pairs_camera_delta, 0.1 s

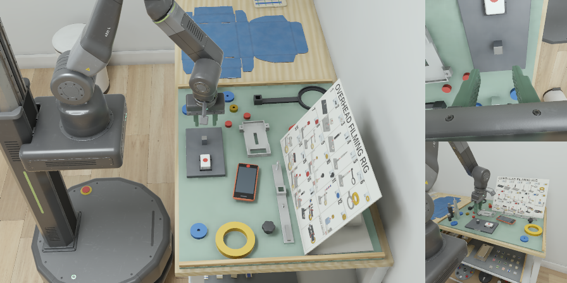R -22 -61 1591, 0 50 87, -100 4 -3, 43. Base. Camera 1285, -1 -66 -75

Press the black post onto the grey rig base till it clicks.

position x=+1 y=-47 z=+17 rotation rx=+0.3 ry=+0.0 rz=+0.0 | base forward=+0 left=+0 turn_left=+0.0
